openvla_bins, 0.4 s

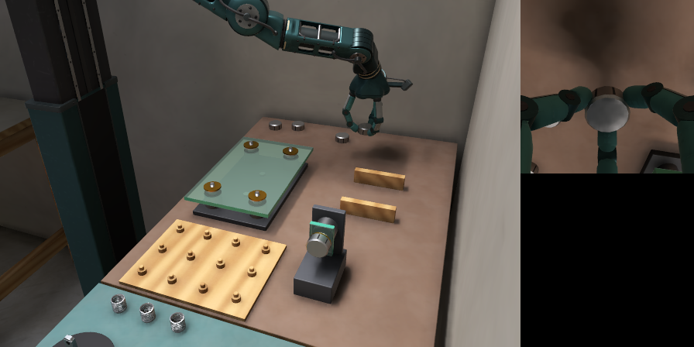R 280 -123 1246, 3 86 51, -65 40 -65, 33, tips 0 -24 151, 21 12 152, -22 13 152. Base. Camera 619, -3 -86 -51

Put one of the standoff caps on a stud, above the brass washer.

128 126 127 128 128 128 31 128 128 128 128 128 128 128 128 128 128 128 128
